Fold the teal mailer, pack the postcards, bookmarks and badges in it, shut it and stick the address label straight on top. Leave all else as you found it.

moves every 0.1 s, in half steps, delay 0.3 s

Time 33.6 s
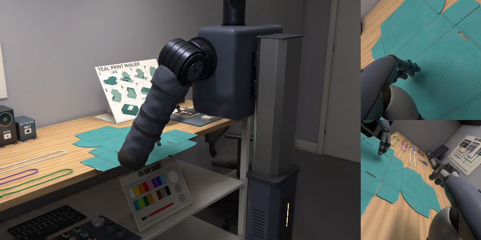C515 R484610709466589469434454441096t515464606i521630607m504630608r487631604l469625583e570564689 L468622624505600494573493432096t515512623i521395624m504394625r487393622l473398604e464604538

hold
L498500498
L498500498
hold
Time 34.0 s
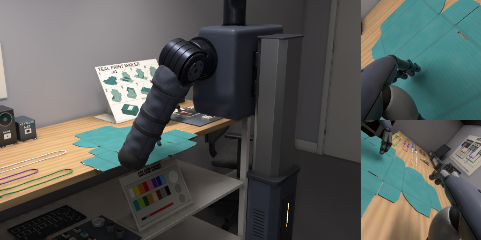C515 R484611709467589470434455440096t515464606i521630607m504630608r487631604l469625583e570564689 L468622624505600495573493432096t515512623i521395624m504394625r487393622l473398604e464604538

hold
L511526494511498511500
L521550489521494523500e519512445
L522544485526496529500
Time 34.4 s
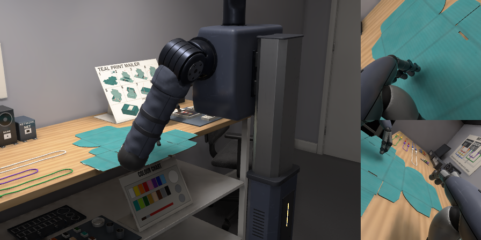C515 R484611709467589470434455440096t515464606i521630607m504630608r487631604l469625583e570564689 L468622623505600495573493432096t515512623i521395624m504394625r487393622l472398604e463604537

L513522490526500529500
L509512493526500527500
R496502503 L505512495526500527500
R485514508503496496500 L505512495524500529500
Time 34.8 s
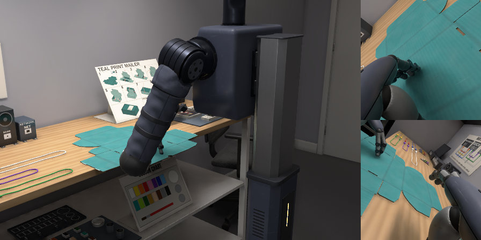C515 R484610709467589470434455440096t515464606i521630607m504630608r487631604l469625583e570564689 L470629622491599507574511434096t515512623i521395624m504394625r487393622l472398603e466606529

R473524510507492493500 L505512495524500529500e509502473
R472528500507492493500 L503514496526500529500e507502477
R478528489505496495500 L501516496526500529500e508502481
R479522477 L503514496526500529500
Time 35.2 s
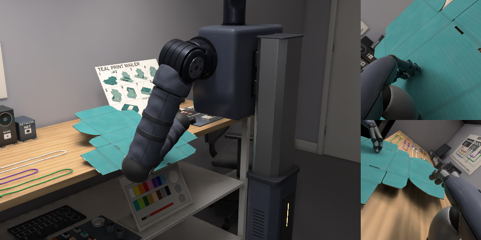C515 R483612710468590470434456439096t515464606i521630607m504630608r487631604l469625583e567564689 L471631622471593525569538438096t515512623i521395624m504394625r487393622l472398603e469607521

R471512463 L504514497524500527500
R455508447 L502508500514500516500
R443508435e493510493 L498504500t499499500
R438510429498500502500e485512490
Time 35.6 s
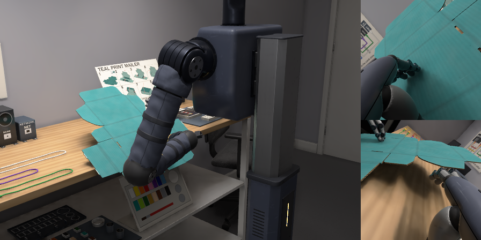C515 R478617708472592472435461435096t515464606i521630607m504630608r487631604l469625583e559565688 L471633621454578541559562448096t516512623i521395624m504394625r487393622l472398603e471607516

R441512431495500505500e478518485 Lt500497500
R447514438495500505500 Lt500496501
R455512449497502504500 L498500500t500496501
R474506471 L496494503491500489500t500499501m500501500
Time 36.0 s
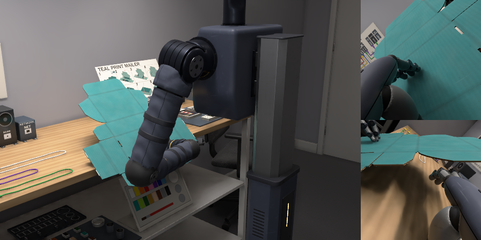C515 R467619695472592472435460435096t515464606i521630607m504630608r487631604l469625583e557567686 L472634622448572546554569452096t515513622i521395624m504394625r487393622l472397603e472607516

R491502489498500502500 L494490503481500478500t500494501i500504501m500503500
L495490505476500473500t500487503i500508503m500505501
L495492505474500471500t500485503i500508502m500505501
L495494505474500469500t500507499i500496499m499499501e487498526
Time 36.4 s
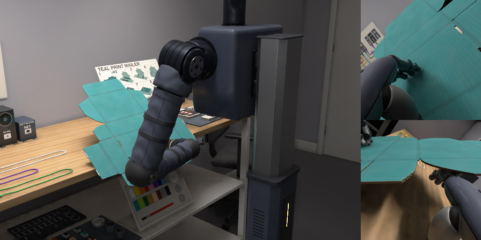C515 R458621684469590470436457437096t515464606i521630607m504630608r487631604l469625583e553571683 L472633621450575544556566450096t515511623i521395624m504393625r487393622l472397603e472607516

L493498505472500469500i500492498
L491502507472500469500
L489504508472500467500m500498501
L489510508469500466500i500499500
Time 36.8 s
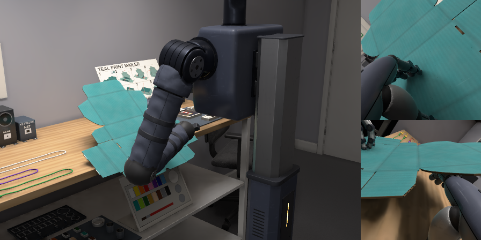C515 R458622684469590469436456437096t515464606i521630607m504630608r487631604l469625583e553571683 L471631622464588532566548442085t515498626i521402626m504396625r487393622l472397603e470607519

Ri500501500 L489512508469500466500m501497501
L491512505469500466500
L493510505472500469500e487492542
L494512503481500478500m501497501
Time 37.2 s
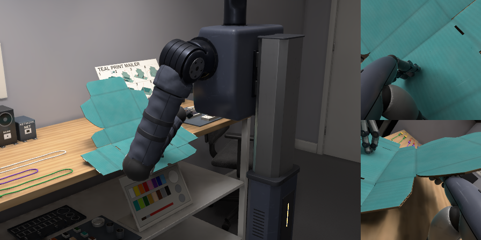C515 R458622684469590469436456437096t515464606i521629607m504630608r487631604l469625583e553571682 L471629622485598513573520435096t515512623i521395624m504395625r487393622l472397603e468607526

Lm501496501
L500520498493502493500
hold
R498500502 Lm501495501
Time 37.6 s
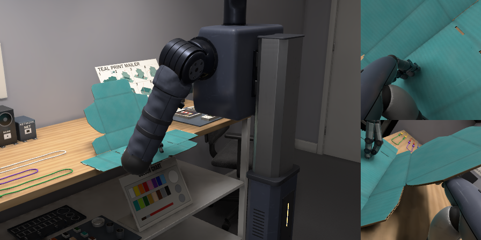C515 R458621684469590469436456437096t515464606i521630607m504630608r487631604l469625583e553571682 L470628623502600498575498434096t515512623i521394624m504395625r487393622l472397603e466605534

R496490503502498498500 L500520498493500493500
R498476500503496496500
R522468481509496493500i501500500 Lm502495501
R551472461513496490500e577478532 Lm502494501
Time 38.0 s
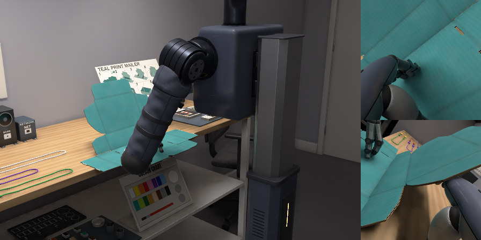C515 R458621684469590469436456437096t515464606i521630607m504630608r487631604l469625583e553571682 L470628623502600498575497434096t515512623i521394624m503395625r487393622l472397603e466605534

R568486447513496488500e588478527
R566502447509494491500e575484516
R553520455505494495500
R538532467502494498500
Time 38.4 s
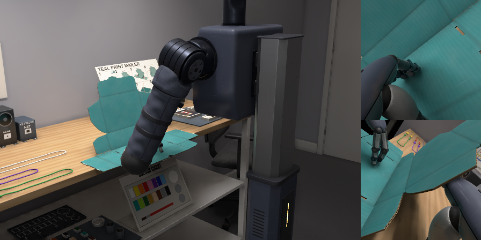C515 R463616680474593473436463433096t515464606i521630607m504630608r487631604l469625583e561568686 L470628623502600498575497434096t515512623i521394624m504395625r487393622l472397603e466606534

R525538477
R518540485i502498501 L498522500m501494500
R517534488505500495500
R515526488509500493500i502497502
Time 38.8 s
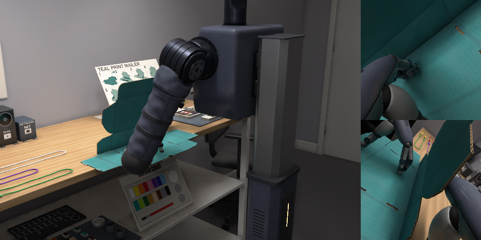C515 R475618670479595477437469429096t515464606i520631606m504630608r487631604l469625583e573566688 L470628623502600498575497434096t515512623i521394624m504394626r487393622l472397603e466605534

R511518492509498491500
R508512497507498493500i502497502 Lm502493499
R502508500505500495500i502496503
R497504504 L496522499493506493500
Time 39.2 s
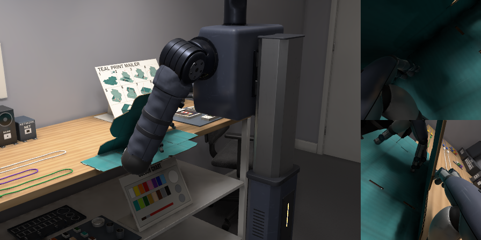C515 R479624667482596480436473428096t515464606i520631605m504630608r487631604l469625583e577568687 L470628623502600498575498434096t515512623i521394624m504394626r487393622l472397603e466605534

R482500516504498497500 L489522491492526497500
R466498531505498495500i503495504 L478522485488550500500
R459500538511498491500 L471522482488562502500
R465506539514500484500 L468524484488564502500
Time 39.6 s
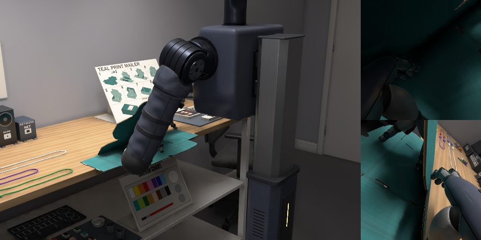C515 R480625667484597483435477428096t515464606i520631605m504630608r487631604l469625583e577567688 L470628622502600498574497433096t515512623i521394624m504393625r487393622l472397603e466605533

R501514550507506473500e465474509 L468524486490564503500
R539518563497512462500i501499501e483474510 L468524490491564505500m500493501
R560516573495516460500i501500500 L467524494491562505500
R563510566493514463500i501501500 L466526498491562505500m499493501
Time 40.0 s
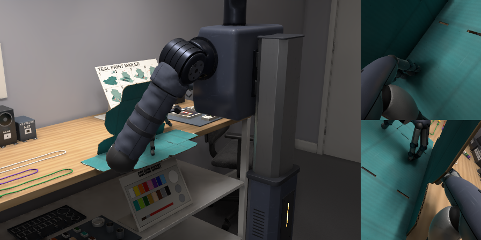C515 R474625673491599489434486426096t515464606i522628608m504630608r487631604l469625583e568566688 L465628619494600495543498410096t515512623i521394624m505394625r487393622l472397603e455599525

R557504551489514463500 L466526498491562505500m500492500
R546500528483516466500i500501499 L466528500493562507500m500491500
R541498489480528470500 L464528505495562507500
R542496452485544478500 L467528508495562507500m500491500
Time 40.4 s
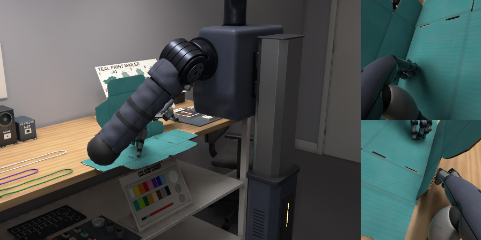C515 R486628686517597485425503433096t515464606i522628608m504630608r487631604l469625583e566561690 L459629618485599500498500400096t515512623i521394624m505395625r487393622l472397603e444590518

R537498431499550492500e602478509 L471528512495558507500m500492500
R530498423514550502500i501500500e607468504 L476528513495554507500
R518498425521548507500 L479528509497540504500i500502501m502497500
R505500431521544507500 L486528504498520500500t498497501i501502501m502501500
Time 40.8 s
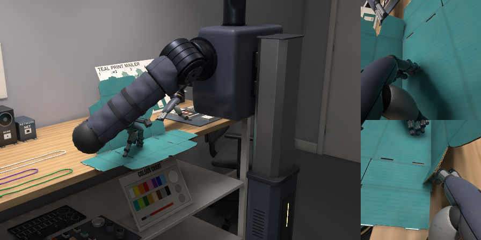C515 R495627686532590470417511446096t515464606i521629607m504630608r487631604l469625583e572560691 L453629619481598510459502409096t516513623i521393624m504392625r487393622l472397603e436580516

R500502436521540507500 L492530499498508498500t498496501m503502500
R494502436521538507500i501501500 Lt496494502i502502501m502504500
R484502438521538503500 L492530497498502498500t496493502i503502501m502505500
R474506439520538501500 L489530495t495492503m501506501
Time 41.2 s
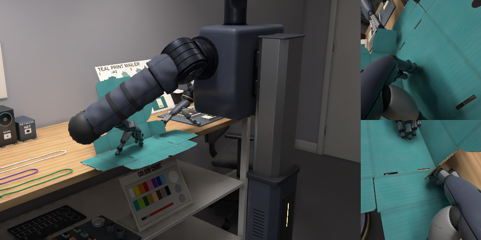C515 R501626669517594472402514485096t515464606i521629607m504630608r487631604l469625583e591554691 L449629622483597518432502427096t518516622i520393624m503386625r487393622l472397603e432576520

R464508440524544499500 Lt495491503m501506501
R451510436526552497500i501500500 Lt495490503m500506501
R441510437524556497500 Lt495489503i503503501m500507501
R441514447516550498500e389580456 L492530497t494489503m500508501
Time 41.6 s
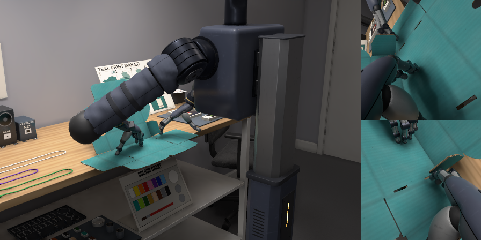C515 R499627655508598483402510514096t515464606i521630607m504630608r487631604l469625583e591558690 L450629622483597518432502427096t517517621i520394624m505389624r487393622l472397603e432576520

R443516465508538501500e410556459 Lt494488503
R446518489506524501500e438536470 Lt494488503i503504502m500507502
R458516502504512501500e461518481 Lt494487503i503505502m500507502
R474510505 Lt494486503
